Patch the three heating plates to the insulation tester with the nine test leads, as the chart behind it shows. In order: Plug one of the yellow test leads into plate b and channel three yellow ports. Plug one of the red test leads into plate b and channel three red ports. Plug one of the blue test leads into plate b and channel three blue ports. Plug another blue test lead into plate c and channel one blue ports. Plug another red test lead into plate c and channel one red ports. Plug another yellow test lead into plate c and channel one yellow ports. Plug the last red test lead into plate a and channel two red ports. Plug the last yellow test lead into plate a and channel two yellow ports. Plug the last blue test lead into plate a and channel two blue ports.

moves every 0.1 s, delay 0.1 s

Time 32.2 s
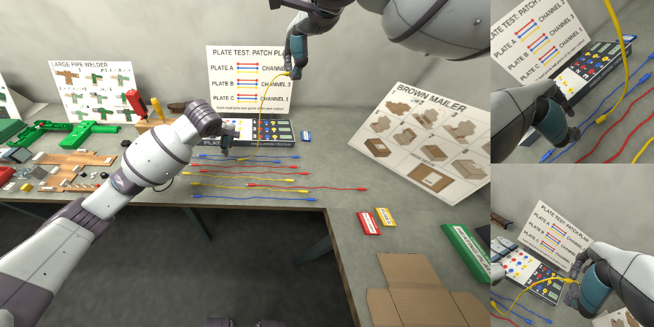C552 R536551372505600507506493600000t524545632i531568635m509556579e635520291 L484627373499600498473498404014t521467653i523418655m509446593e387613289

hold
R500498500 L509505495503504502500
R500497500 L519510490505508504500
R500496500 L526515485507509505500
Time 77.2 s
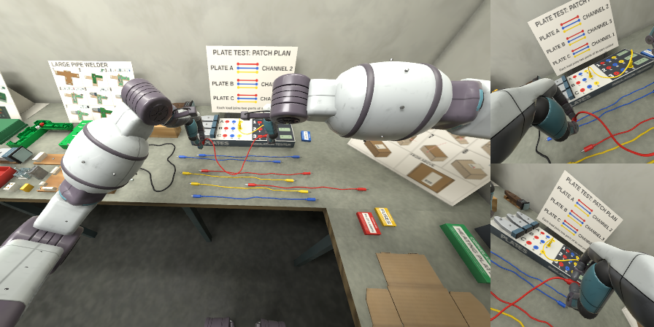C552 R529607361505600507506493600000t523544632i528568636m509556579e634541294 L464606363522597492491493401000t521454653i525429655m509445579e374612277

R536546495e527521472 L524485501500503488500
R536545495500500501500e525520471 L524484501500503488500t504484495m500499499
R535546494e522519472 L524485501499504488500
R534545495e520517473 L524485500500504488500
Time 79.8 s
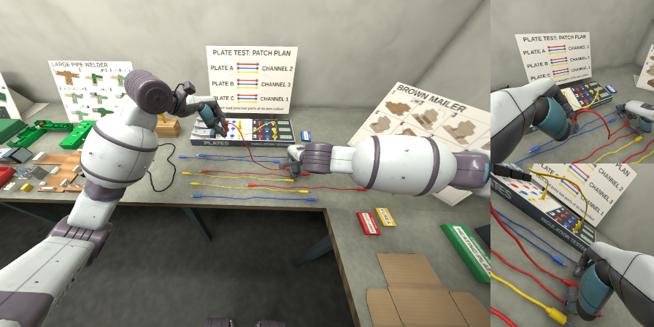C552 R554639357504600507506493600010t525537633i526581635m509555592e650554272 L483594363550585487480497402000t522454653i525429655m509444578e387619280

R518474499t500498501i500501501m500500501
R510485500t499493503i499505503
Rt499492503
L500501501
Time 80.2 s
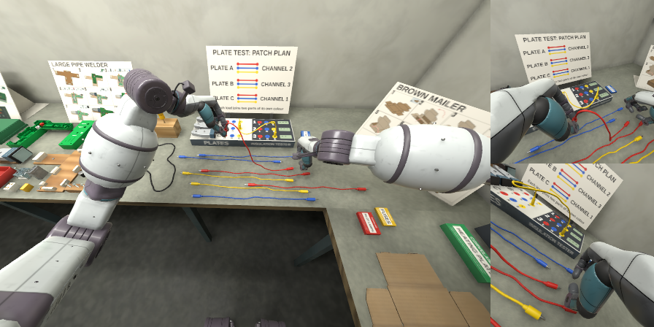C552 R560630357504600507506493600008t524539633i526579635m509554592e653550268 L483593363550585487480497402000t522454653i525429655m509444578e387619281

hold
hold
hold
Ri500500501
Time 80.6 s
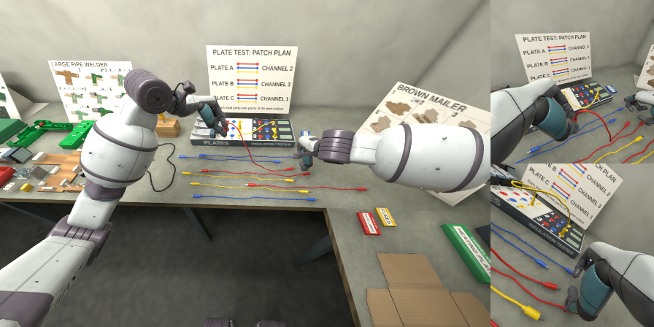C552 R560630357504600507506493600009t524537633i526580635m509555592e653550268 L483593363550585487480497402000t522454653i525429655m509444578e387619281

Rt500495506i498506508
Rt500482516i496522517
Rt500464519i496539516
Rt500459512i498539507
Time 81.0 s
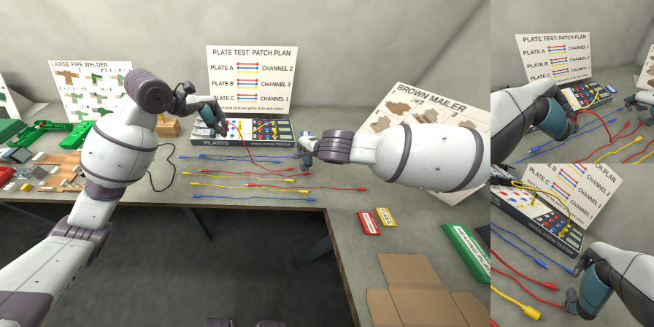C552 R560630357504600507506493600042t524518650i522605653m509555592e653550268 L483593363550585487480497402000t522455653i525429655m509444578e387619281

Rt498471503i500522500
Rt498486499i501508499
Rt498494498i500503499
Rt499497499
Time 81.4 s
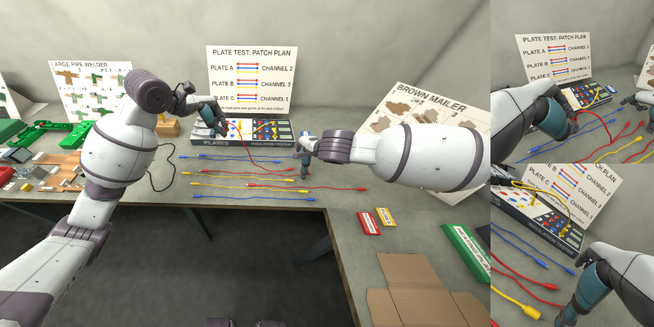C552 R560630357504600507506493600083t522488652i522628653m509555592e653550268 L483593363550585487480497402000t522454653i525429655m509444578e387619281

hold
Ri500501500
hold
Rt500504501i500497501
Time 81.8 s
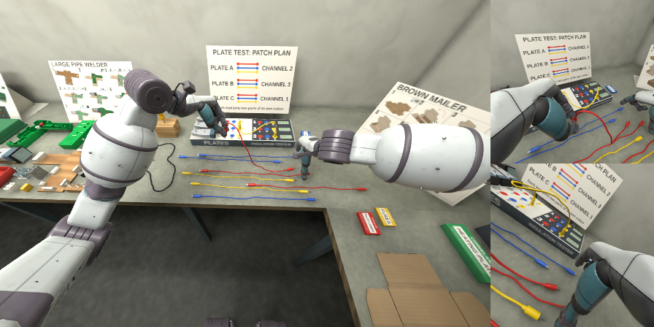C552 R560630357504600507506493600086t522486652i521630653m509555592e653550268 L483593363550585487480497402000t522455653i525429655m509444578e387619281

Rt500508501i500489502 L502498500
R501499501499499500500t500511501i500489501 L506494500
R502499501499498500500t500511500i500490500 L509491501
R503498502499498500500t500510500i500492500 L511489501
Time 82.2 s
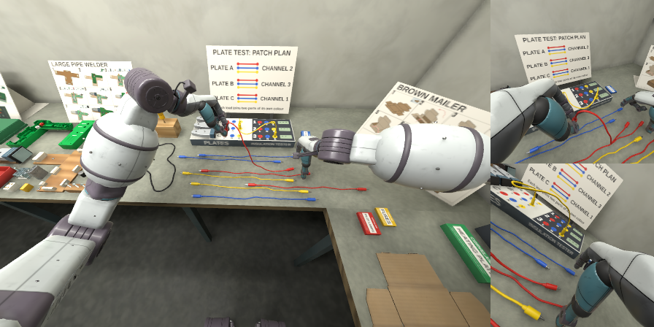C552 R560630357504600506505494600067t522498653i522617654m509555592e653550267 L485592363550585487480497402000t522455653i525429655m509444578e388619283

R503499501499498500500t500510500i500491500 L512487502
R503498502499497501500t500510500i500490500 L513485501
R503499502499497501500t500511500i500489500 L514485501
R504498502499497500500t500511500i500489500 L515484501
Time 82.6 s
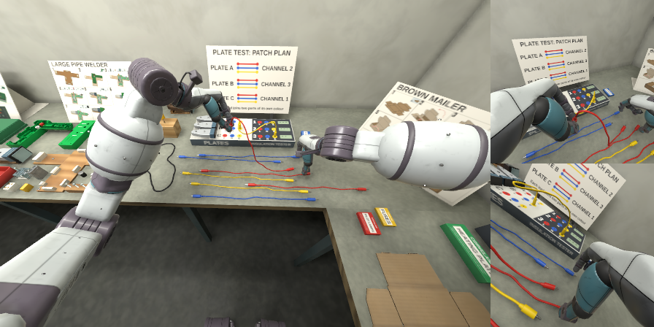C552 R562630357503600505501495600048t522511653i522604654m509555592e654549266 L490586363550585487480497402000t522455653i525429655m509444578e393616288

R504498502498497500500t500511500i500490500 L515484502
R504497502498496501500t499510500i500490500 L515484502
R503498503499496501500t500509500i501490500 L516485501
R503498502499497501500t500509500i501489500 L515484501
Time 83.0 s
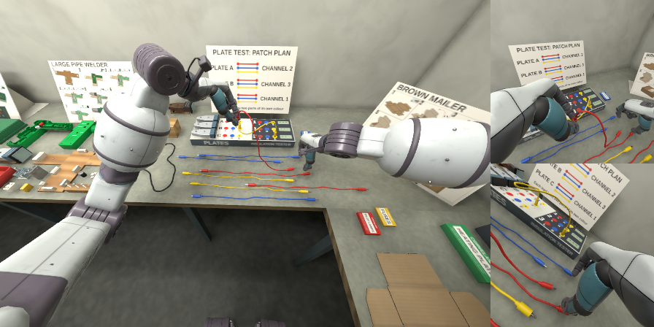C552 R563629358503600503497497600031t521522653i522592654m509555592e655547265 L495580364550585487480497402000t522455653i525429655m509444578e398613295

R504498502498497500500t500509500i500496500 L515484501
R504498502498497500500t500503500i500496500 L515484502
R503498502499497500500t500503500i500497500 L515485502t504484495
R503498502499497501500t500499500i500499500 L515484502
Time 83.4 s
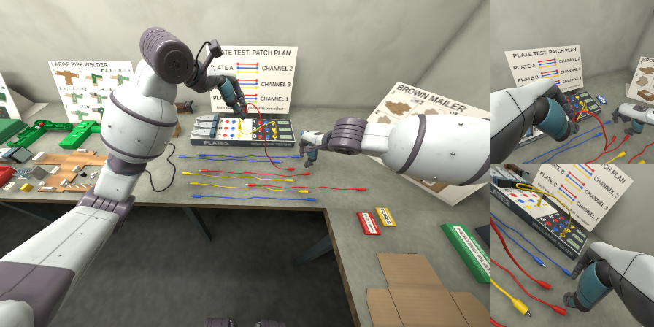C552 R564628359503600501492499600018t521531653i523584654m509555592e656546264 L502573364550585487480497402000t522455653i525429655m509444578e403610301

R503498502499497501500t501507499i501494499m500500499 L515484501
R503499502t500501500i500499500m500500501 L514485501
R503499501499498500500t500503500i500498500m499500500 L514486501
R502499501499498500500t500510498i501491498m500500497 L512487501
